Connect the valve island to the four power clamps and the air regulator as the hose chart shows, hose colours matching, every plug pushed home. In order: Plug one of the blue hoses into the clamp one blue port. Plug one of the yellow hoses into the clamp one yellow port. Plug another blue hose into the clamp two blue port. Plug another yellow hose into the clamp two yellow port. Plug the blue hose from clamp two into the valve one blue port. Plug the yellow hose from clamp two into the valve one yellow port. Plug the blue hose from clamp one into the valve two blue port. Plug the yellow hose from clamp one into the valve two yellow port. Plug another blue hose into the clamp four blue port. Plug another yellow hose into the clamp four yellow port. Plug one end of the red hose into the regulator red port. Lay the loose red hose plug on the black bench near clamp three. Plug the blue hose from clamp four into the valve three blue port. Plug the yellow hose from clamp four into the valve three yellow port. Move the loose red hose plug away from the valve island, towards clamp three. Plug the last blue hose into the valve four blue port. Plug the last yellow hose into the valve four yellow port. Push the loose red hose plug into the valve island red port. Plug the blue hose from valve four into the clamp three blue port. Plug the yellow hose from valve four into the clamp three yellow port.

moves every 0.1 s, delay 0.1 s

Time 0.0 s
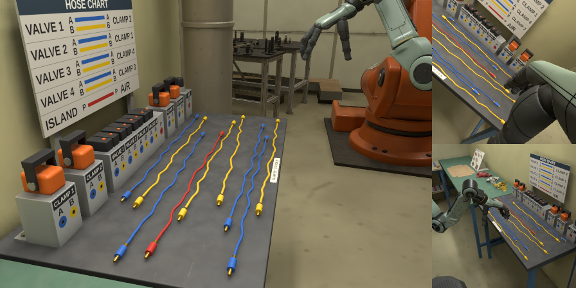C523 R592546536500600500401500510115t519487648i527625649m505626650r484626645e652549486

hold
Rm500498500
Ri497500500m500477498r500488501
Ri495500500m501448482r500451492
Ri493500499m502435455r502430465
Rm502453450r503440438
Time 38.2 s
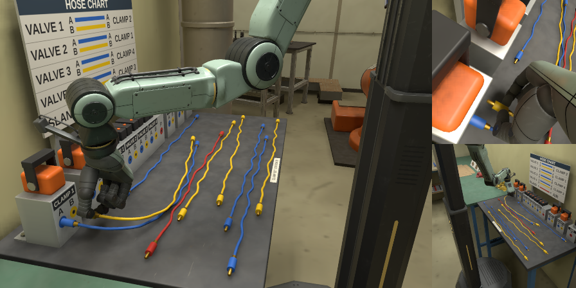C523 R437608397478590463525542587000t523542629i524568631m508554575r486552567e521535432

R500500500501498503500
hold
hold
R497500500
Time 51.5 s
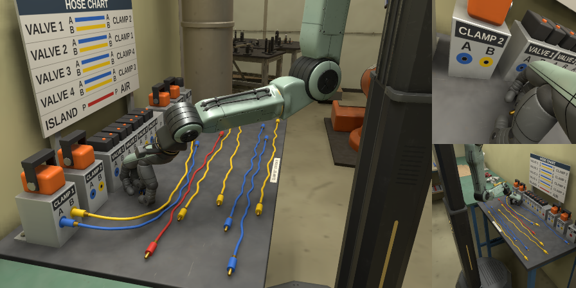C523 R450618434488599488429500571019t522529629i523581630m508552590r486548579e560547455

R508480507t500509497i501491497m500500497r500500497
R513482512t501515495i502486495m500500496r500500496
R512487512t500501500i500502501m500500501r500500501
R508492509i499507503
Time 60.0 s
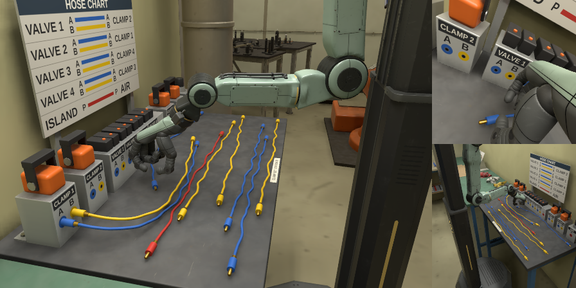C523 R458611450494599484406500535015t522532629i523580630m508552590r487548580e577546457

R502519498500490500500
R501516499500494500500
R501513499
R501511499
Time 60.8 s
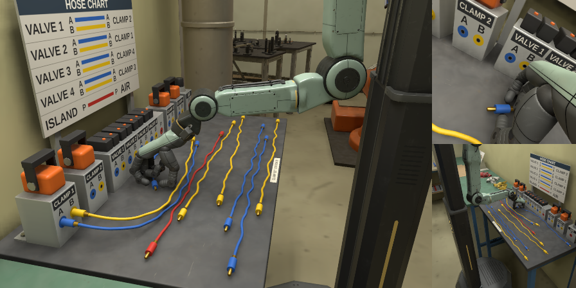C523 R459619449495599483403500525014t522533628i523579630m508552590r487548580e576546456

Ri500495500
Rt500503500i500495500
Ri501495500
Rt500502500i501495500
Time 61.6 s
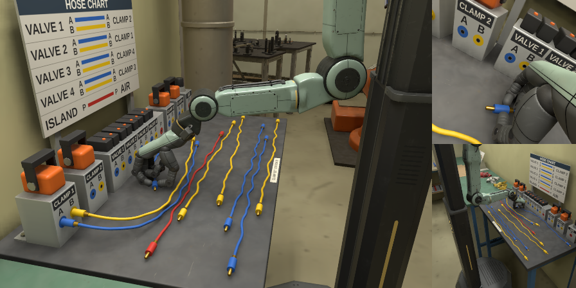C523 R459620449495599483403500525004t522538627i524570630m508553589r487548580e576546456

Rt503520490i504482489m500500496
Rt503521490i504481489m500500496r500500496
Rm500500496
Ri504481490m500500496r500500497
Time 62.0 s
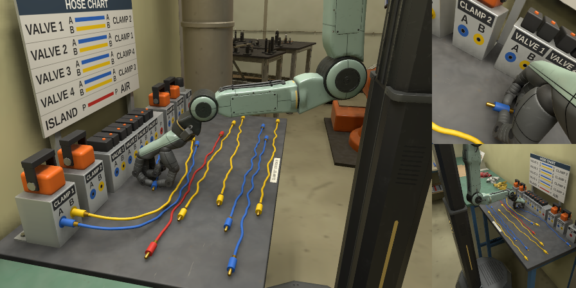C523 R459620449495599483403500525000t523541627i525568628m508552584r487548575e576546456

Rm500500496r500501497
R500496499
R500487498500501500500i504481489m500500496r500501497
R498480494499505499500t502519490i504482489r500501497
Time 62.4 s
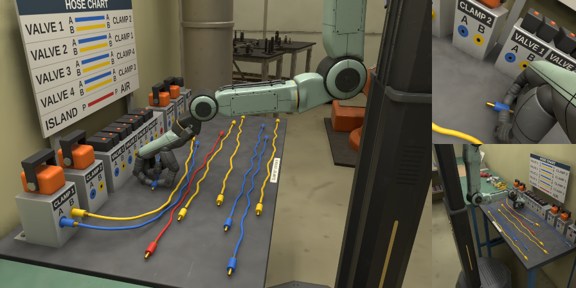C523 R459618449496599484403500525000t523541627i525568630m508552580r487549571e577546456

R498478489499512496500t501515493i503486492m500500497r500501497
R496478485499518495500t501514494i502487493m500501498
R495479482499521494500t502516492i503485491r500501498
R494479480499523494500t502519490i504482489m500502499r499502499
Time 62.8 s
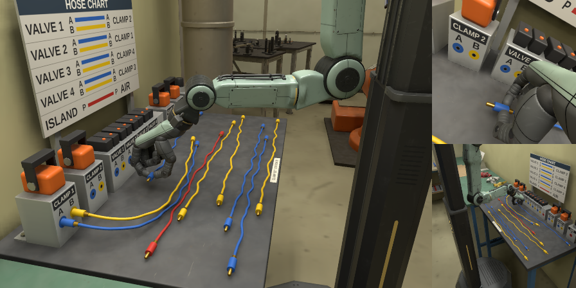C523 R458608443498598482413506549001t523541628i525568630m508553576r487551568e572546458

R494483481498524494500t503521488i505481487m500501500
R495488483497523494500
R496493485496524494500t503523488i505479487
R496495486495525494500
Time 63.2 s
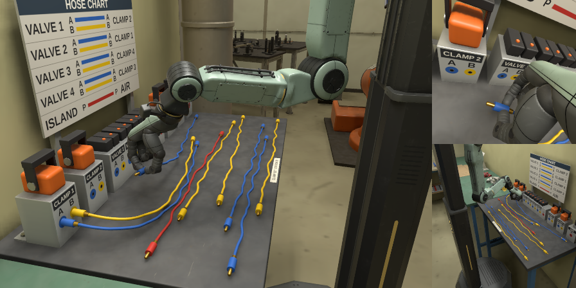C523 R456602435498598479437515576001t523541627i525568630m508554576r486552567e560547455

R496498485495526494500
R496499484495526495500
R496500484495526495500
R496502483494525495500
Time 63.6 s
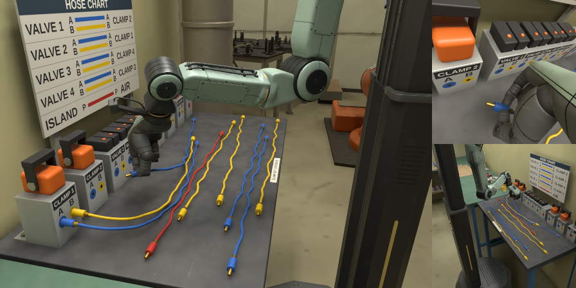C523 R454601428495596472474526593000t523542628i524568630m508554576r486552567e548546450

R495503482494525495500
R495504481494525496500
R494506480493525498500
R495508481493525499500
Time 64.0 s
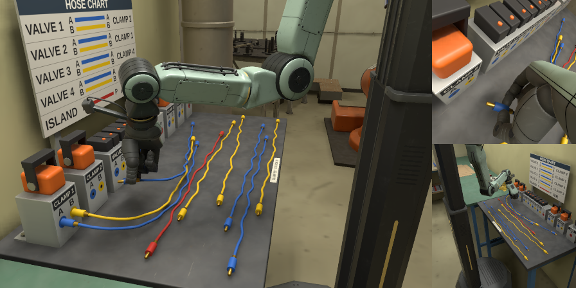C523 R452603420489594467507534594000t523542628i524568630m508554576r486552567e538543444

R495507485494523499500
R494506489495519499500
R489506495497511499500
R484506500
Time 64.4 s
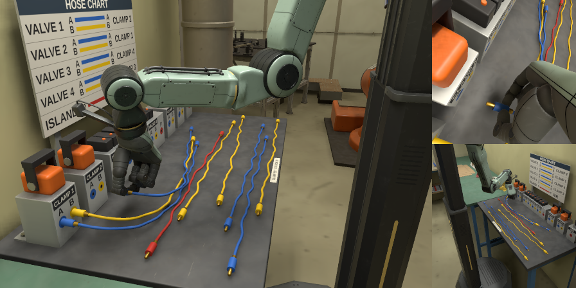C523 R448607414478591465537541583000t523542628i524568630m508554576r486552567e531541441

R484505502499500500500
R485504503
R492502502
R497500501t502520490i504480488
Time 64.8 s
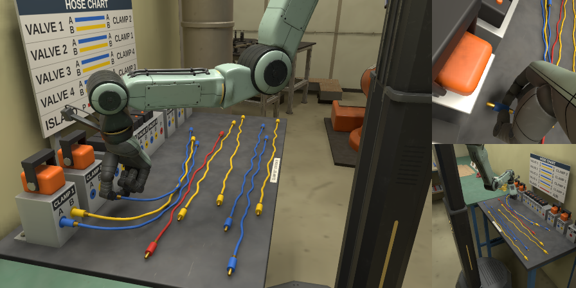C523 R442609415478591464538542583000t523542628i524568630m508554576r486552567e526538441

hold
Rt502516492i503484491m500500499r500500499
R501500500t502512495i502488494m500501498
Rt501510495i501489494m500500499
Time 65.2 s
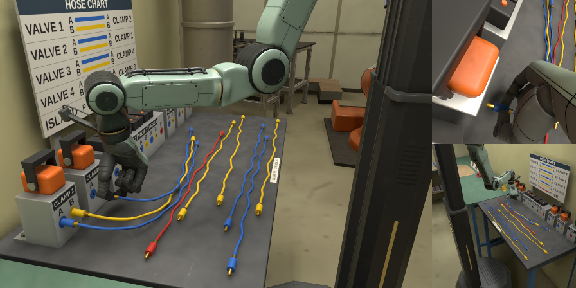C523 R442609415478591464537542583001t522541628i526568631m508554575r486552567e526539441

Rt502510495
Rm500499501r500500501
R499499500500503499500
R498499500499508496500
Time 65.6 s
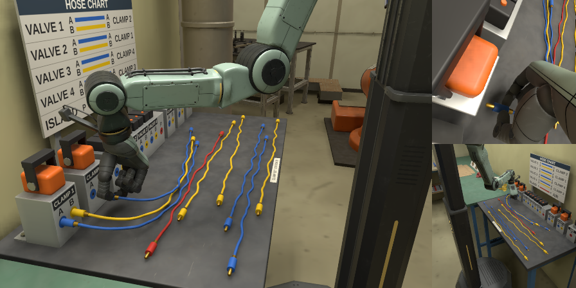C523 R442609415478591464539542582001t523541628i524568631m508554575r486552567e525538440

R498499500499508496500
hold
R500500500
hold
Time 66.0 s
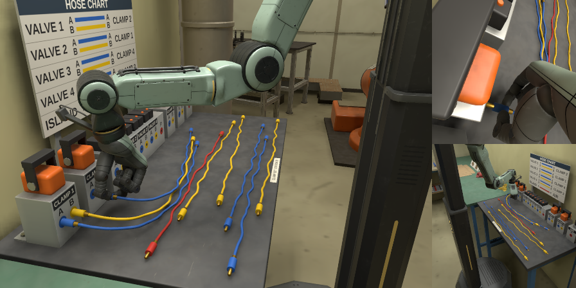C523 R441608415479591465546541579001t523541628i524568631m508554575r486552567e523537440

hold
hold
hold
R497499501500499501500
